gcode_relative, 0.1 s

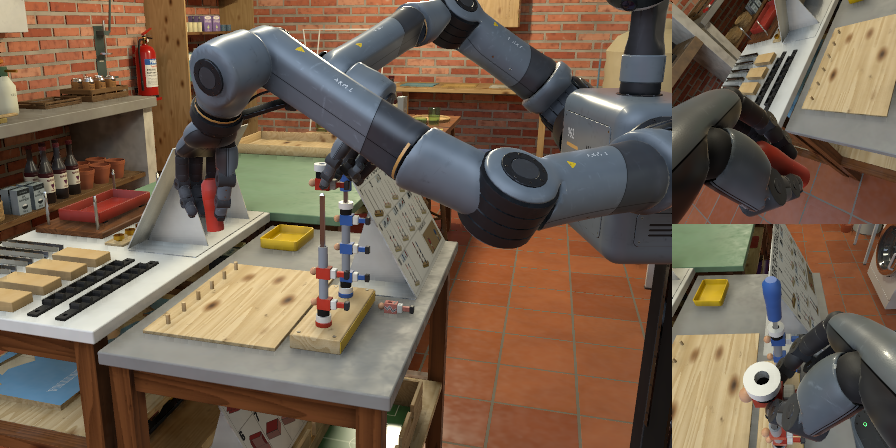R 549 -73 313, 55 -18 -81, -54 -82 -18, 4, tips 16 32 123, 25 59 124, 6 45 63, -14 43 56. L 702 207 341, 0 1 -100, -55 83 1, 15, tips 17 -33 123, 25 -63 124, 6 -65 124, -14 -59 121. Base. Camera 520 1105 586, 2 -96 -29, -100 -2 0

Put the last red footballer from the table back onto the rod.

T1 G91 G1 X-0.5 Y0.1 Z-3.0 A0.3 B-0.2 C-0.1 S0.0
T2 G91 G1 X0.0 Y0.0 Z0.0 A0.0 B0.0 C0.0 S0.0
